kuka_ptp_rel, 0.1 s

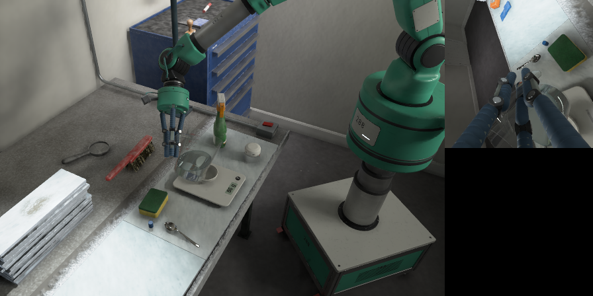R joints 13 30 50 51 -120 -63 -98, 912 30 214, 23 74 -63, 80 -51 -31, 16. Torso joints 160. Camera 1057 869 944, -27 -72 -64, -95 32 3

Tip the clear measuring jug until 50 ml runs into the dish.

PTP_REL {A1 -0.44, A2 0.49, A3 0.22, A4 -0.83, A5 0.37, A6 -0.85, A7 -3.41}
GRIP(0.1)
